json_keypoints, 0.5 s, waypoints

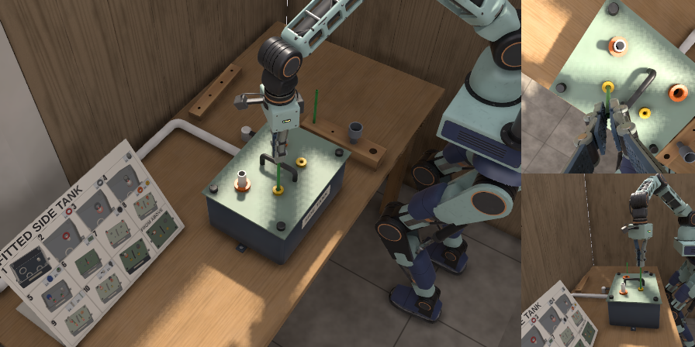R 365 480 295, -1 0 -100, 78 -62 0, 7. Base. Camera -113 1239 1324, 36 -52 -78, -82 -57 -1
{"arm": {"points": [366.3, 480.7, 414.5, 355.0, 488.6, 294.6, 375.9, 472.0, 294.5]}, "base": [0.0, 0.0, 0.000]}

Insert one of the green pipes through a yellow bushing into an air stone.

{"arm": {"points": [366.2, 480.7, 343.7, 357.6, 486.6, 223.7, 373.3, 474.2, 223.7]}, "base": [-0.1, -0.1, 0.000]}
